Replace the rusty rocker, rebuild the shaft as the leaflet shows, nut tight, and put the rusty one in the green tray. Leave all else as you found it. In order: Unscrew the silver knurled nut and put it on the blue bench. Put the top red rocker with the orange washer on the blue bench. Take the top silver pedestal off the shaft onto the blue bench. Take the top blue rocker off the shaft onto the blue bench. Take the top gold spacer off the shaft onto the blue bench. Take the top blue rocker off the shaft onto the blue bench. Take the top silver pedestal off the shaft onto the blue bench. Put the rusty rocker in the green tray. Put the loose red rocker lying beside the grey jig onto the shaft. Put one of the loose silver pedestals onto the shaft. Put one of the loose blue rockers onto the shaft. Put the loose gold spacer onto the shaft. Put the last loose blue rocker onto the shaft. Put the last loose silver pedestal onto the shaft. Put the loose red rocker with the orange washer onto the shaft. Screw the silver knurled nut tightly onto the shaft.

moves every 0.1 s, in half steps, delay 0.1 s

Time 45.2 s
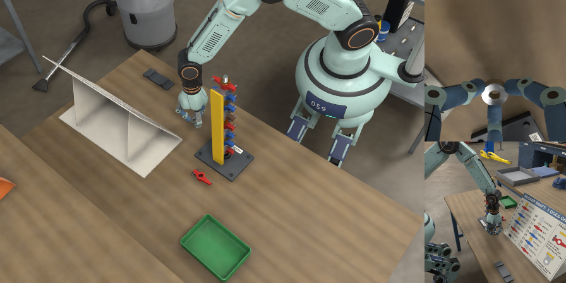C554 R478782486501600500599499484026t500478646i518510646m482510646e532652492

R501520498
hold
R500502500
hold
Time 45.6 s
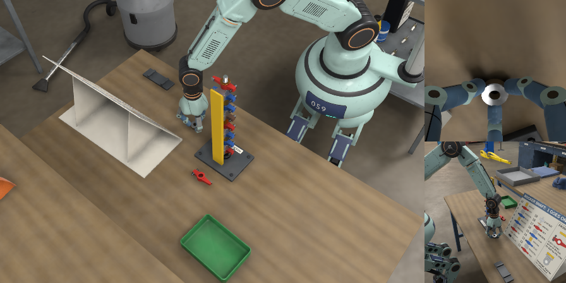C554 R478787486500600500599500484026t500478646i518510646m482510646e529655491

hold
Rt500508497i491495496m509494496
Rt500503499i497498499m503498499
Rt500499500i501500500m499500500
Rt500497500i503501500m497501500
R500500500t500495500i504502500m496502500
R500494500t500483500i515509500m484510500
R500468500500502500500t500472500i524514500m476515500
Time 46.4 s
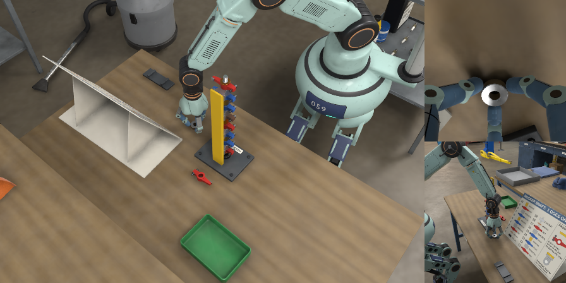C554 R478787486500600500599500484034t500474646i522512646m478512647e529655491

R503440499500506500500t500472500i526515500m474516500
R509418495500520500500
R516406493501536498500i509506500
R521396491501552498500m497502500
